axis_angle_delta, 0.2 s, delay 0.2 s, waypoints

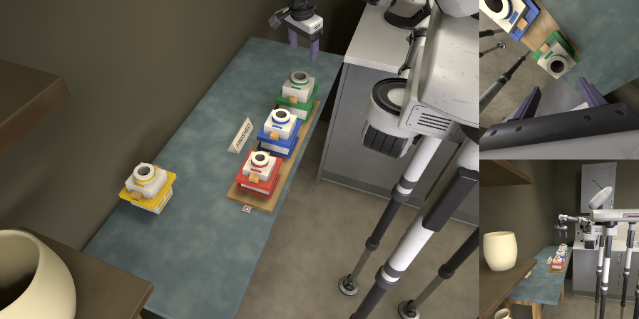R 524 -239 244, -10 -18 -98, 87 -50 0, 74. Base. Camera 312 718 830, 27 -61 -74, -92 -40 0

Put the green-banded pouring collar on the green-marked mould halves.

done
